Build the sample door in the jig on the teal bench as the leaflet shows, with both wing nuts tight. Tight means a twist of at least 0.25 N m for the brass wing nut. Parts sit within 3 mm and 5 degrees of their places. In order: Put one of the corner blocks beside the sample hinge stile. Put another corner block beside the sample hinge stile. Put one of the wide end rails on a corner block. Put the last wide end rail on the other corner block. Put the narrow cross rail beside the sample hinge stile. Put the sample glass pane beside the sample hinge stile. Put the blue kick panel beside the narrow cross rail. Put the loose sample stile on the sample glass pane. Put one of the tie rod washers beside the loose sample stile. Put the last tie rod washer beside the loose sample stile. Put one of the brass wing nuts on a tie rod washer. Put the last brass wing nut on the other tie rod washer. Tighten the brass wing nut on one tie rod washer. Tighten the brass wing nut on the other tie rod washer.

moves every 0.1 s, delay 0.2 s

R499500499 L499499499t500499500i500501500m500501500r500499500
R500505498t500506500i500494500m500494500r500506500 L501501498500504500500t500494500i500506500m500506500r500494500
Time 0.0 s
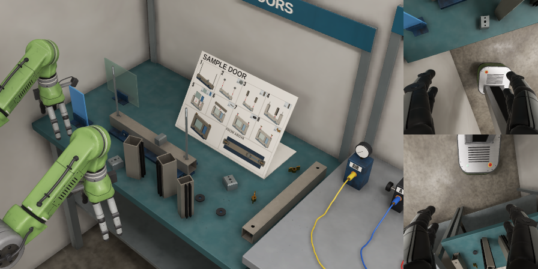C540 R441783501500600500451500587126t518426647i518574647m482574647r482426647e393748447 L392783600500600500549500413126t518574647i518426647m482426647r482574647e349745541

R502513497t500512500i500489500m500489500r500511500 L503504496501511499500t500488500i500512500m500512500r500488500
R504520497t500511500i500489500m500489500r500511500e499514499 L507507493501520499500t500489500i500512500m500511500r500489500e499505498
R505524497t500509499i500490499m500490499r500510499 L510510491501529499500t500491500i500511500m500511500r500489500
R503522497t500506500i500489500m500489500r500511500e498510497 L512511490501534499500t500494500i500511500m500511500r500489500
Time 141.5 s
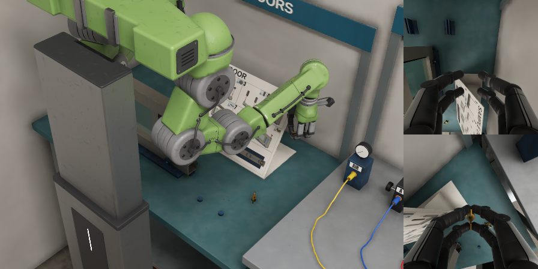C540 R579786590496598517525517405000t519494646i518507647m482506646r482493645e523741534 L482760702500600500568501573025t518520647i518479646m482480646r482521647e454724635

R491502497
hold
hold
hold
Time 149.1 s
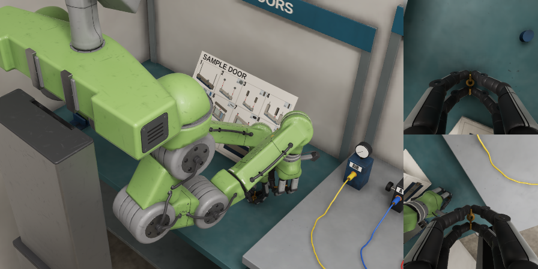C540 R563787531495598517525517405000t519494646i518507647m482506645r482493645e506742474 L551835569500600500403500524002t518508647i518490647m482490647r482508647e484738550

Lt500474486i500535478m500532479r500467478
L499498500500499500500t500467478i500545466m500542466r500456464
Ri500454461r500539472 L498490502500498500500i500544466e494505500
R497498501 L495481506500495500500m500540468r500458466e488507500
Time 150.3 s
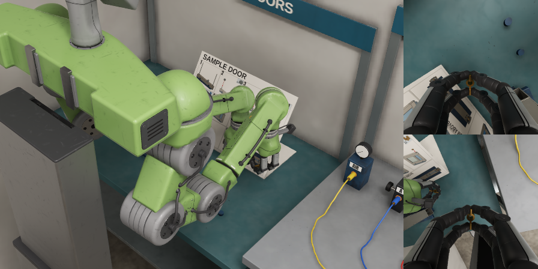C540 R544775551499598518553516417000t519494646i518507647m482506645r482493645e504741479 L533812598501600500408501460000t518505646i518492646m482493645r482506646e467738558

R461475540501480495500 L464467546500463501500
R460481542499480495500e498489532 L463468545500463501500e494490511
R458487544496480496500 L461467543500462501500
R457491545495480497500 L459467542500462501500
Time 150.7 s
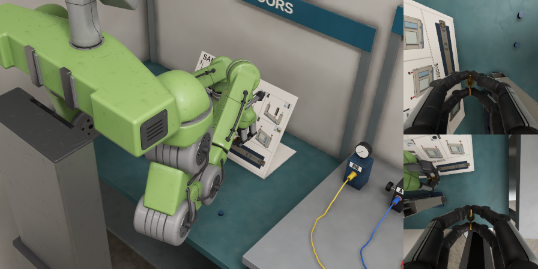C540 R530766566502598518573511433000t519494646i518507647m482506645r482493645e503736489 L520800615500600500435500424000t518505646i518492646m482493645r482506646e461733565

R457494544494480499500 L457467540500462501500
R458496543493481499500 L455468537500462501500
R459497541493482500500 L453468533500462500500e483487516
R461498539494484500500 L450468531500462500500e482491515
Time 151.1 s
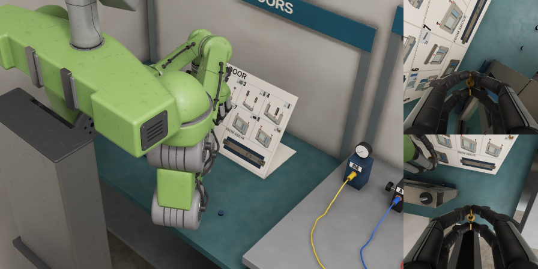C540 R510763587501600506591501459000t519494646i518507647m482506645r482493645e500727508 L500785634500600500492500400000t518505646i518492646m482493645r482506646e454726572

R467500533496487501500 L448469529500462501500e481488514
R475501526498490501500 L447471526500462501500e482488514
R483504517500493500500 L446473523500463501500e480488513
R490505509501496500500 L444475521500464501500e480490514
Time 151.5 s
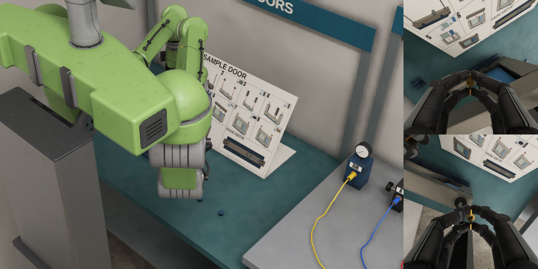C540 R497764601500600499597499475000t519494646i518507647m482506645r482493645e496718524 L478773646501600500545499411000t518505646i518492646m482493645r482506646e445722577

R496503503e499503504 L442476521500465501500e479489514
Re501504502 L441479519500467501500e478489514
L441480518500469501500e478492515
Re501498501 L443483516500471501500e488498510
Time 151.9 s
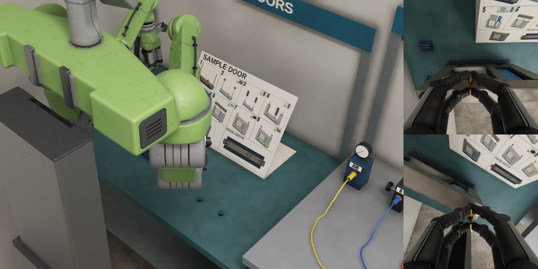C540 R495765603500600500597500478000t519494646i518507647m482506645r482493645e494719527 L454764655501600499582499443000t518505646i518492646m482493645r482506646e436717581

L450486513500476501500
L459488510500481501500
L471492507501487500500
L482494504501491500500
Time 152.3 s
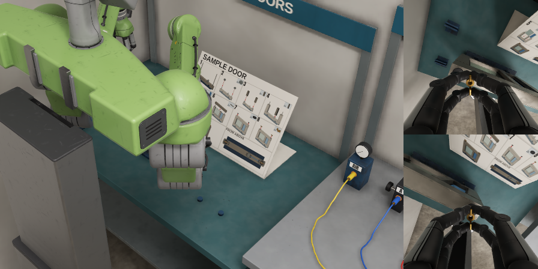C540 R495765603500600500597500477000t519494646i518507647m482506645r482493645e494718527 L436759661500600499595499470000t518505646i518492646m482493645r482506646e428714586

L491497500
hold
hold
L500498499500500501500
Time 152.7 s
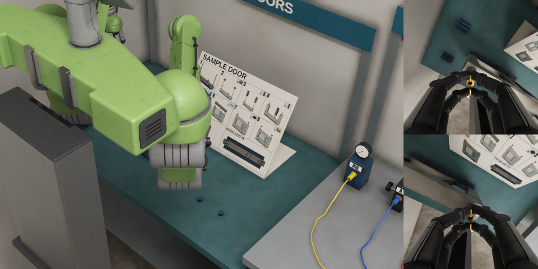C540 R495765603500600500597500477000t519494646i518507647m482506645r482493645e494718526 L431758662501600500597499478000t518505646i518492646m482493645r482506646e425713587

hold
hold
hold
hold
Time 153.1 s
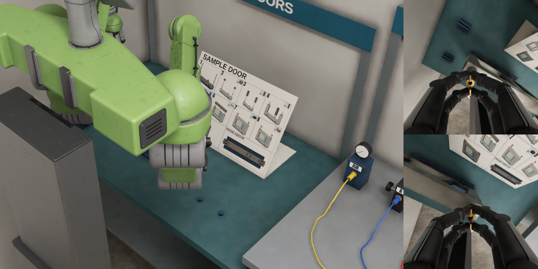C540 R495765603500600500597500477000t519494646i518507647m482506645r482493645e494718527 L431758663500600499597500478000t518505646i518492646m482493645r482506646e426713587

L501499497
R500499497 L502499496
Rt499531478i501454460r501538473
hold
hold
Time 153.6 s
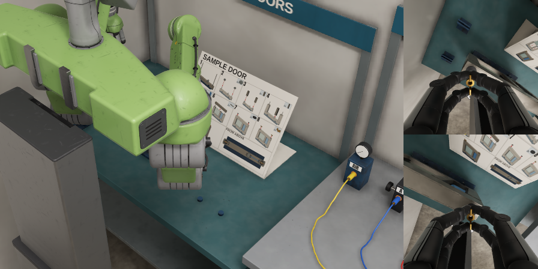C540 R495765602500600500597500477000t518494646i518507647m482506645r482493645e494718526 L432758662500600499597500478000t518505646i518492646m482493645r482506646e426713587

R501500498
R501502498500499500500
R501504499
R500504499 Lt500469479i500543467m500541467r500458465
R500504499
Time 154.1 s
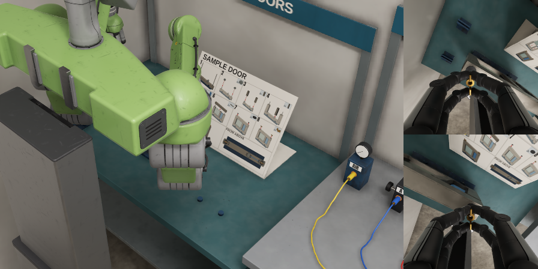C540 R495766602500600500598500478000t518494646i518507647m482506645r482493645e494719526 L431758662500600499597500478000t518505646i518492646m482493645r482506646e426713587

R500505498
R501505498
R500499498
hold
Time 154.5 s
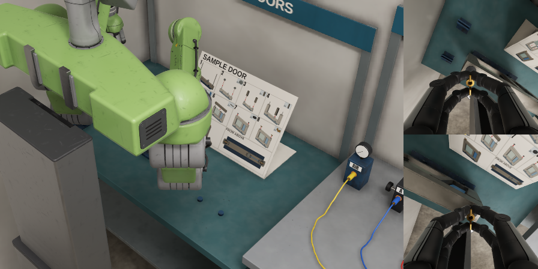C540 R495767603500600500598500478000t518494646i518507647m482505645r482493645e495720526 L431758662500600499597500478000t518505646i518492646m482493645r482506646e426713587

hold
hold
hold
R500499497
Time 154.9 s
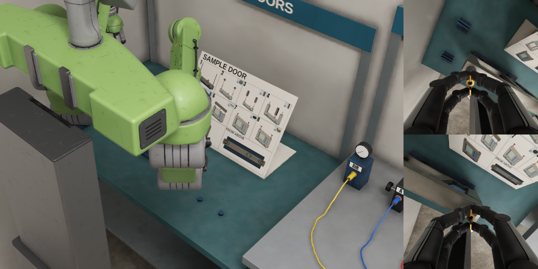C540 R495767603500600500598500478000t518494646i518507647m482506645r482493645e494719527 L432758662500600499597500478000t518505646i518492646m482493645r482506646e426713587

hold
R501500498
R501501499
R501502499
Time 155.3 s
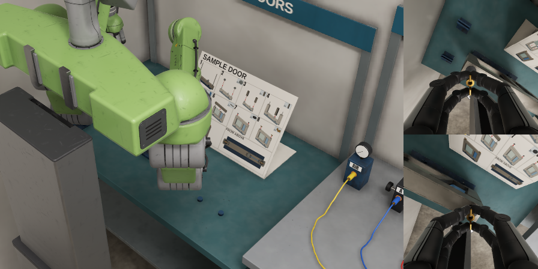C540 R495767603500600500598500478000t518494646i518507647m482506645r482493645e495720526 L431758662500600499597500478000t518505646i518492646m482493645r482506646e426713587

R500502499
R499501499
R498501498
R499501497
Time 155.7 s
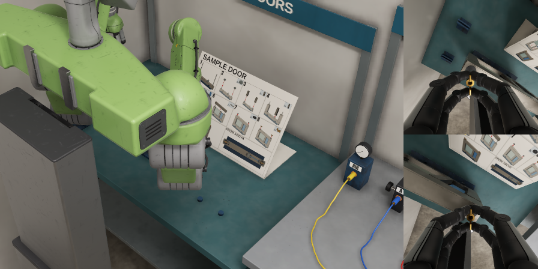C540 R496767603500600500598500478000t518494646i518507647m482506645r482493645e495720527 L432758662500600499597500478000t518505646i518492646m482493645r482506646e426713587

hold
R500501496
R501501497
R502500498
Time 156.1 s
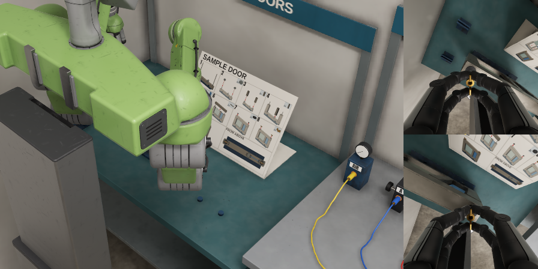C540 R496768602500600500598500478000t518494646i518507647m482506645r482493645e494720526 L432758662500600499597500478000t518505646i518492646m482493645r482506646e426713587

R501500500
R500500501
R499501500
R499501500
